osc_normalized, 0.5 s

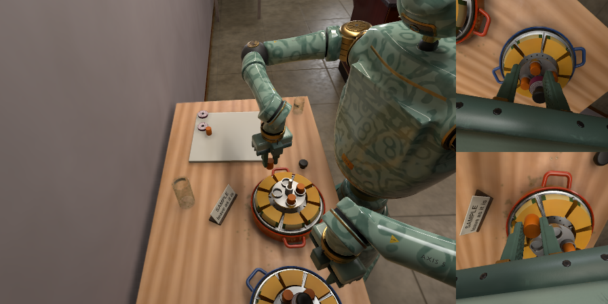R 396 -64 174, 1 -1 -100, -100 -2 -1, 24. L 421 301 227, 0 0 -100, -3 100 0, 36. Base. Camera 648 454 867, -15 -65 -75, -95 30 -7

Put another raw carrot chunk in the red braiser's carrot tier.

[-0.202, 0.302, -0.112, 0.001, 0.006, 0.026, 0.61, 0.000, 0.000, 0.000, 0.000, 0.000, 0.000, 0.35, 0.000, 0.000, 0.000]
